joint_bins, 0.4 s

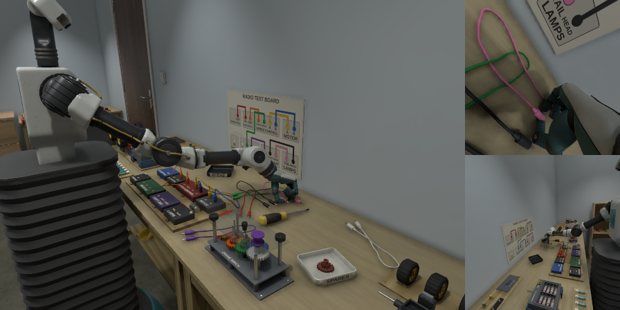R joints 49 15 36 -5 -44 -10, 658 -458 0, -1 -37 -93, 100 -3 0, 8, tips 18 31 107, 18 64 108, 6 44 74, -10 40 67, -21 39 60. Torso joints 341. Base. Camera -86 -1222 533, 53 79 -31, 83 -56 -3

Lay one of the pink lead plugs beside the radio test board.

124 126 136 125 124 131 22 128 128 128 128 128 128 128 128 128 128 128 128 128 128 128 128 128 128 128
